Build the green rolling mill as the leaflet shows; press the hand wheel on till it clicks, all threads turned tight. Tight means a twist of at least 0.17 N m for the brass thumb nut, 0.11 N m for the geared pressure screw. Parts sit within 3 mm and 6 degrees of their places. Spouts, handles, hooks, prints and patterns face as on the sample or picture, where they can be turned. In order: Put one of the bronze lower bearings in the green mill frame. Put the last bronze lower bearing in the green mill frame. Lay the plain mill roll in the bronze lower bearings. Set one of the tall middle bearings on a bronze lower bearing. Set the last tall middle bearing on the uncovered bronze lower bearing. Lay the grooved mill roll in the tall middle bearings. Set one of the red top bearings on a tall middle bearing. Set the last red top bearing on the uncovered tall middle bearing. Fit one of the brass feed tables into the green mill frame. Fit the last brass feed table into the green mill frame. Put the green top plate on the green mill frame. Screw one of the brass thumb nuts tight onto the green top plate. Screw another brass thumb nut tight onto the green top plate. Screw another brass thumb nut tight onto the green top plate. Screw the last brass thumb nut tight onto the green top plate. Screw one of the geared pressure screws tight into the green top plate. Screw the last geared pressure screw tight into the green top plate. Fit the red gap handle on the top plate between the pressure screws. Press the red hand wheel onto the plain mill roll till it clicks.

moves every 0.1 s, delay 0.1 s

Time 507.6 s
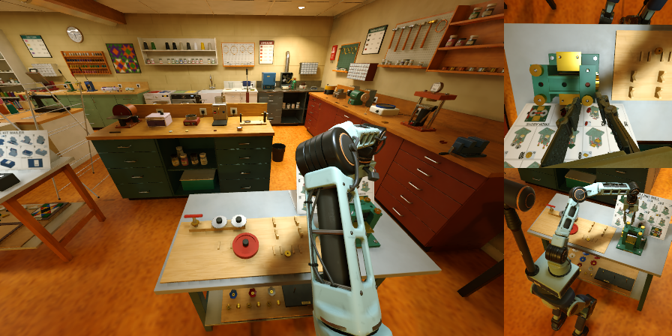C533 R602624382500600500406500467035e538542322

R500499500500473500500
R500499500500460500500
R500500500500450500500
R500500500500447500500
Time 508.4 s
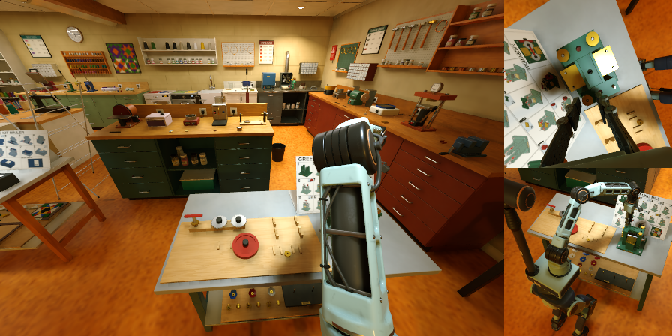C533 R602624382500600499486499401035e545537318

R500500500500446500500
R500500500500448500500
R500499500501447500500
R500499500500446500500e508496495
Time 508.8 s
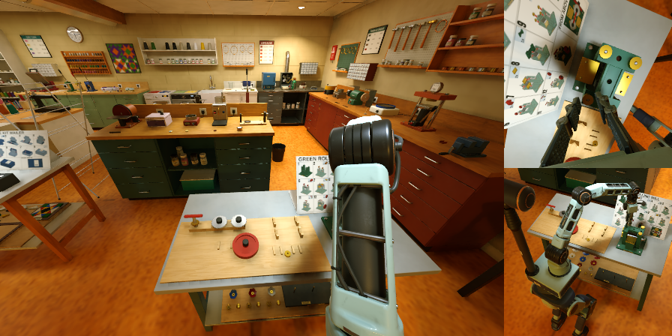C533 R602624382500600499569499428035e549534315

R500500500500447500500
R500501501500447500500
R500500500500447500500
R500500500500447500500
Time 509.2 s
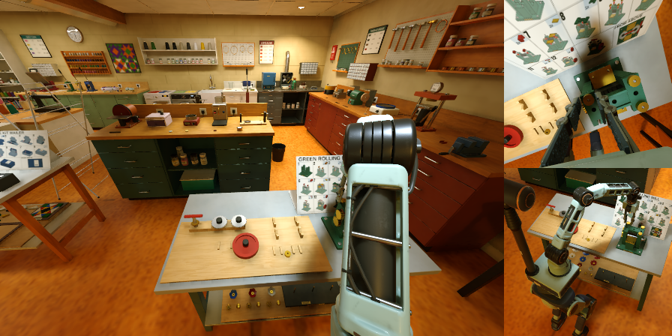C533 R602624382500600499600500492035e554533312

R500500500500447500500
R500500500500447500500
R500499500500447500500
R500499500500447500500e507499496
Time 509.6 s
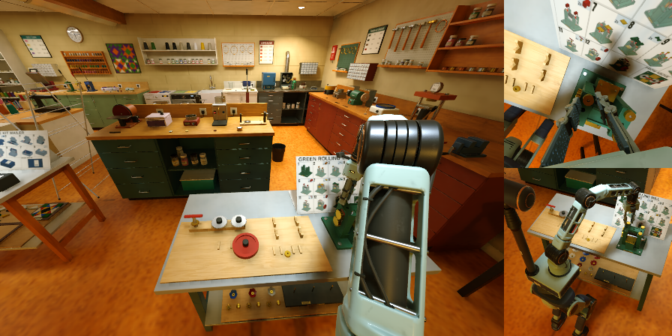C533 R602624383500600499575500566035e558532309

R500500500500447500500
R499500500500454500500
R500500499500461500500
R500500500500471500500
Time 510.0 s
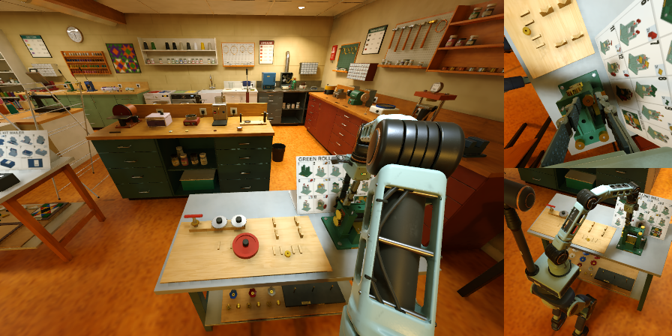C533 R602624383500600499498501600035e562531308

R500500500500481500481
R500501500500490500500
hold
R500500500
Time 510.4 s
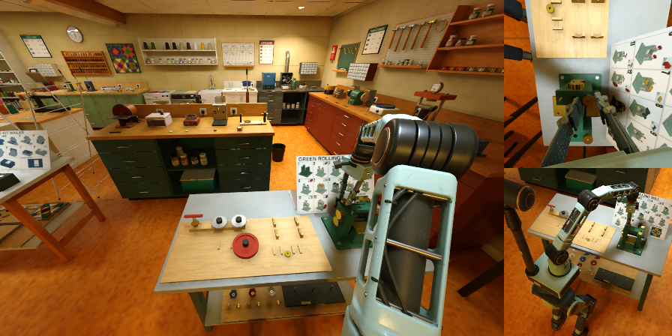C533 R602624382501600499466501594028e564531307

R500500500500500501500
hold
R500500500500500500500
hold
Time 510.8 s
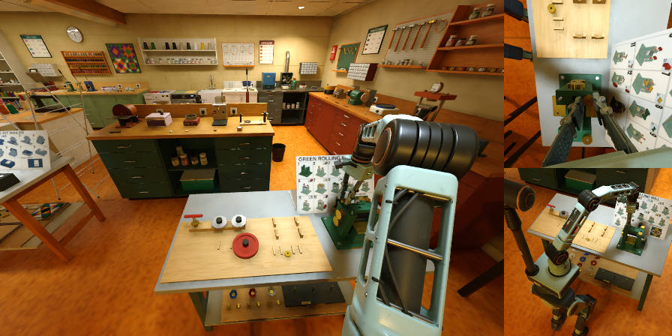C533 R602624382500600499466501594024e564531307

hold
R500500500500514500500
R500500500500529500500
R500500500500540500500
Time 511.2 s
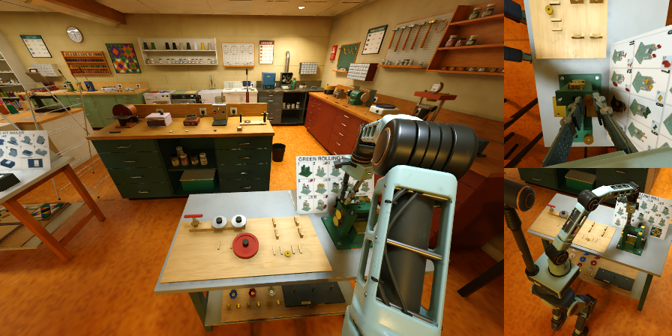C533 R602624383500600499474501597024e564531307

R500500500500548500500
R500500500500552500500
R500500499500553500500
R500500499499554500500e487502507
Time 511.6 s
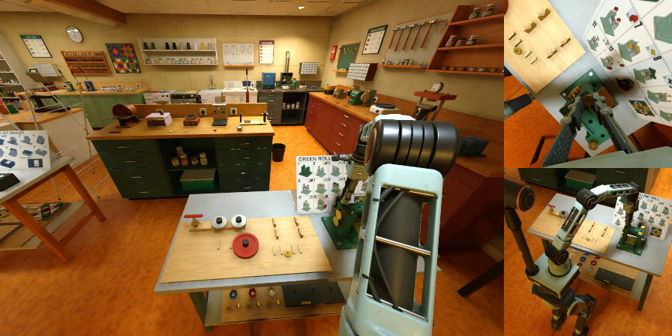C533 R602624383500600500542500591024e560531308

R500500499499554500500
R500500499499553500500
R500500499499553500500
R499500499499553500500
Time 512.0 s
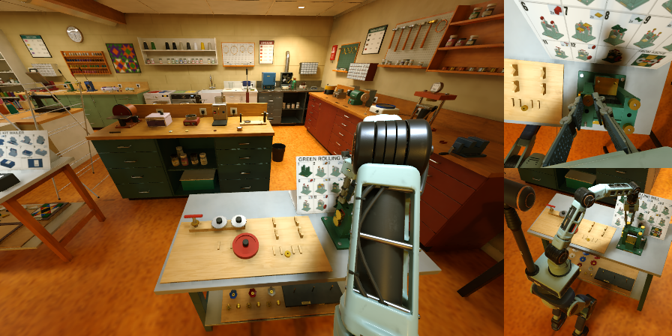C533 R602624383500600500595500532024e555532311

R499500498500553500500
R499500498500554500500
R499500498499554501500e488506508
R499500499499554501500
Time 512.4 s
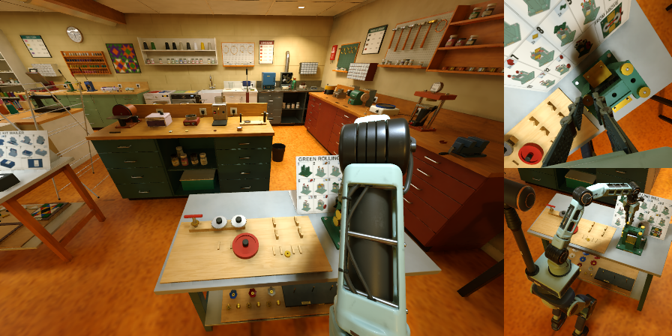C533 R602624383501600500589500454024e551533313

R499500499499554500500
R500501500500553500504
R500501500500553500500
R500501500499553500500
